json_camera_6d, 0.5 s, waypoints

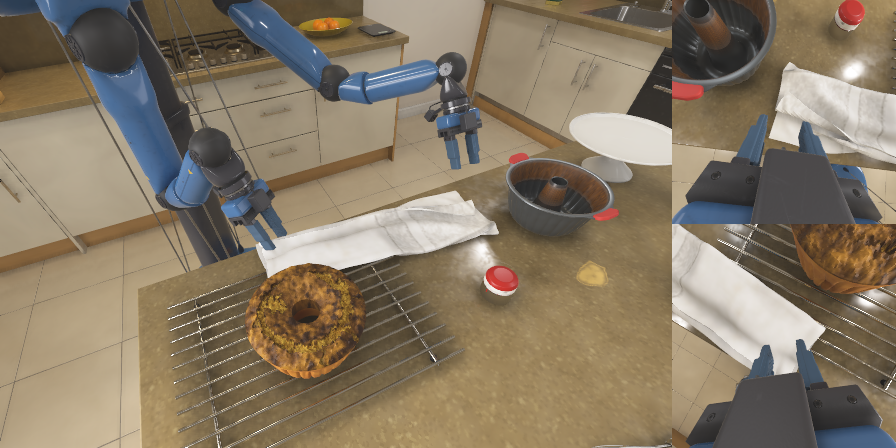R -135 30 732, 45 77 45, -45 63 -63, 34. L 327 -158 855, 25 94 23, -92 30 -26, 46. Camera 614, -4 -72 -69
{"right": {"position": [-0.135, 0.030, 0.732], "rotation": [0.770, -0.079, -0.634, -0.453, 0.632, -0.629], "gripper": 0.034}, "left": {"position": [0.327, -0.158, 0.855], "rotation": [0.309, 0.144, -0.940, -0.919, 0.301, -0.256], "gripper": 0.046}}

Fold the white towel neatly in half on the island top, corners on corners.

{"right": {"position": [-0.102, 0.021, 0.719], "rotation": [0.772, -0.128, -0.623, -0.412, 0.645, -0.644], "gripper": 0.074}, "left": {"position": [0.328, -0.158, 0.846], "rotation": [0.378, 0.115, -0.918, -0.876, 0.364, -0.315], "gripper": 0.032}}
